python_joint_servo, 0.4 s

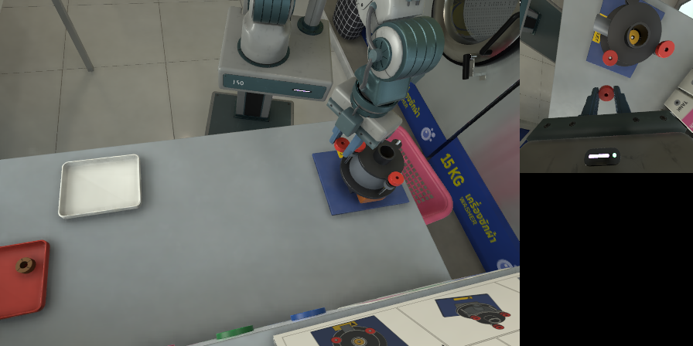R joints -3 17 20 97 -6 67 -108, 514 156 991, 0 0 -100, 74 67 0, 26. Torso joints 417. Camera 844 -38 1463, -46 7 -88, -6 99 11
arm.servo_j([-0.049, 0.302, 0.347, 1.698, -0.107, 1.161, -1.878])
arm.gripper.move(0.026)
torso.move(0.417)

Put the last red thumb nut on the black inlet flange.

arm.servo_j([-0.117, 0.316, 0.488, 1.662, -0.150, 1.198, -2.533])
arm.gripper.move(0.000)
